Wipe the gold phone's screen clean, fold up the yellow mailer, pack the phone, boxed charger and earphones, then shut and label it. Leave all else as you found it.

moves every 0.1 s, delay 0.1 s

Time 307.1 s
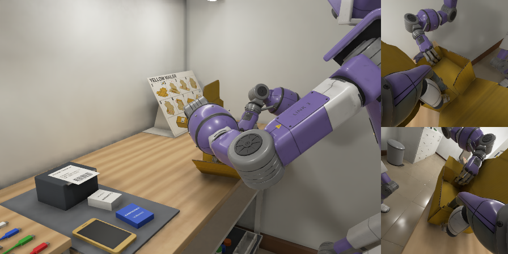C516 R558602526500600503443502418007t513541621i521559625m504568623r487590622e640573545 L525598477499600502449501414000t516459623i522447626m505449623r488451620e537559390

R496500499499490500500t505503499i499492497m500505501
R496500499499490499500t504501500i499494498m500505501
R497500500499490499500t503500500i500496499
R498500502499491500500i500497499
R499500502499494500500m500501500
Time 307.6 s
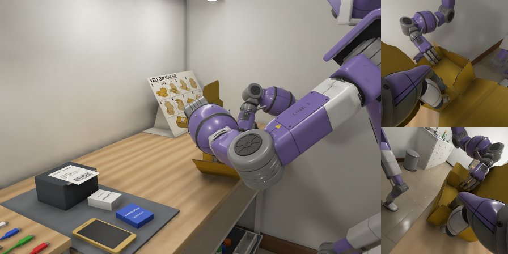C516 R557602526500600501460501408016t517536623i521559626m504574625r487588622e635571546 L525598477499600501449501414000t516459623i522447626m505449623r488451620e537559390

Rt500503499
Rt500505499i499493498
Rt500508498i499491498m500498500r500499500
Rt500509497i499490497
R499502500500498500500t500505498i500493498m500499500
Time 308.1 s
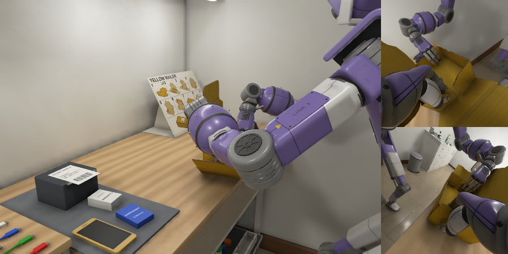C516 R557602526500600500463500407014t517538623i521560626m504574625r487588622e633571546 L525598477499600501449501414000t516459623i522447626m505449623r488451620e537559390

R499505500500495500500t500499500i500496498m500501500
R498506500t500498500i500497499m500502500
R499507500500498499500t499500500
R500505500t500504499i500496499
Rt500508498i500493498m500498500r500499500
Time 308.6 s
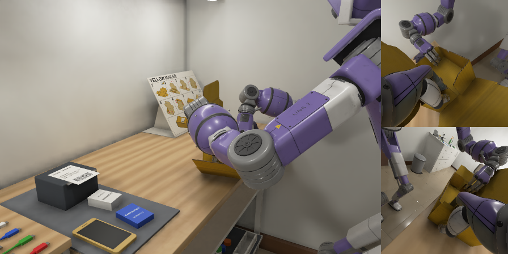C516 R557604526500600500468500405017t516536623i521559626m504575625r488588622e632571546 L525598477499600501449501414000t516459623i522447626m505449623r488451620e537559390

R499502500t501510497i500492498
Rt501511497m500497500r500498500
Rt500507498m500499500
Rt500504499i499496499r500499500
R500501499t500501500i500499500m500501500r500501500
Rt500499500i500501500m500502500r500502500
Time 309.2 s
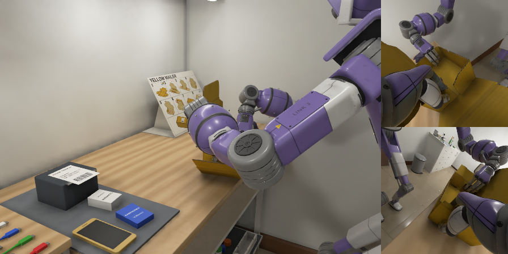C516 R557604526500600500468500405013t516537623i521558626m504572625r488586622e632571546 L525598477500600501449501414000t516459623i522447626m505449623r488451620e537559390

Rt500499500i500501500m500503500r500503500
R499501500t500498499i500502499m500503500r500503500
Rt500498500i500502499m500503500r500504500
Rt500498500m500501500r500502500
Rm500499500r500499500
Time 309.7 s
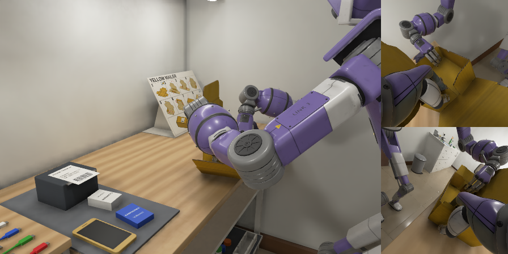C516 R557604525500600500468500405020t516534623i521563626m504576625r487590622e632571546 L525598477500600501449501414000t516459623i522447626m505449623r488451620e537559390

Rm500497500r500497500
Rm500496500r500496500
R499500500m500496500r500495500
Rm500496500r500495500
R499493500i500498500m500496500r500495500
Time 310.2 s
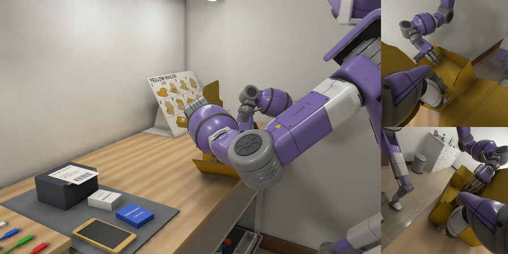C516 R557604525500600500468500405020t516533623i521564626m504573625r488586622e632571546 L525598477500600501449501414000t516459623i522447626m505449623r488451620e537559390

R500478500m500496500r500496500
R499467501r500496500
R498463502r500496500
R496466506i500497499r500495500
R491475514r500495500
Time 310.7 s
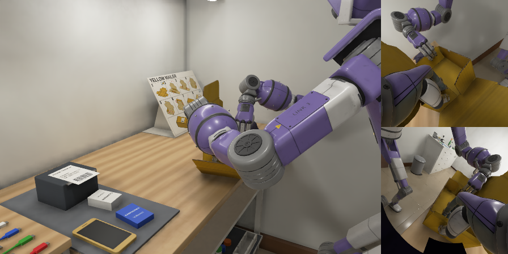C516 R557592525500600500468500405018t516533623i522564626m504568625r488579622e629567548 L525598477500600501449501414000t516459623i522447626m505449623r488451620e537559390

R489485517r500495500
R492493510t500496500i500505500m500501500r500496500e494491506
Rt500494500i500508500r500496500
Rt500494500r500496500
Rt500496501
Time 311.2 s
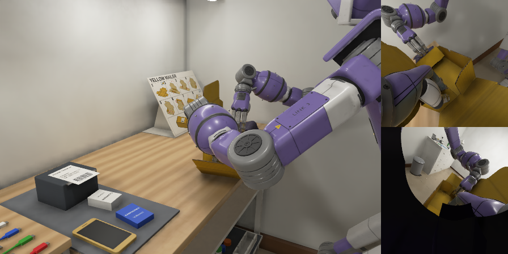C516 R553584531500600500468500405022t515530623i522565625m504568625r488572622e625562552 L525598477500600501449501414000t516459623i522447626m505449623r488451620e537559390

Rt500497501
R500501500500501500500t500496500i499502500m500502500r500502500
R500499500499506501500t500491500i499508500m500508500r500508500
R500496501498512501500t500487500i500513500m500513500r500512500
R501494500498515501500t500483500i500516500m500517500r500514500
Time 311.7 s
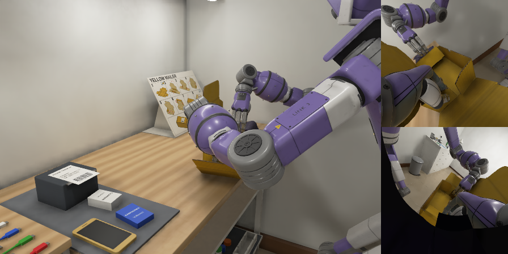C516 R554584531499600500464499407034t515522624i521572625m504571625r488572622e626563552 L525598477500600501449501414000t516459623i522447626m505449623r488451620e537559390

R502494500498516502500t500482500i500517500m500517500r500516500
R502494499497516502500t500483500i500516500m500517500r500517499
R502495498497515501500i500511500
R502496496497516501500t500494500
R502498495498516502500r500502500
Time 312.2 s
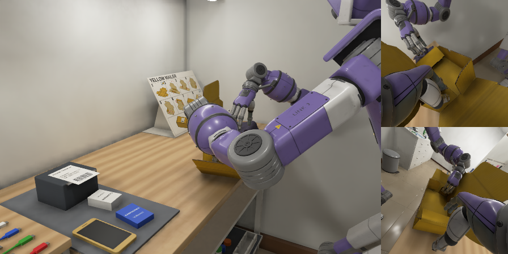C516 R555580530496600496439494421085t515497624i521597625m504597625r488597621e634565552 L525598477500600502449501414000t516459623i522447626m505449623r488451620e537559390

R503500494498516501500
R504501493497515500500
R504503491496515500500
R503504490497516500500
R503505489497516500500
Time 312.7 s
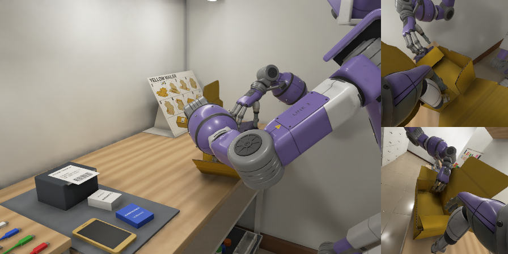C516 R557580526493599492418489443088t515495624i521598625m504598625r488599621e643569549 L525598477500600501449501414000t516459623i522447626m505449623r488451620e537559390

R504506488497516500500
R504507487497516500500
R503506487497515500500e510513484
R503506487497515500500
R502507488497516500500
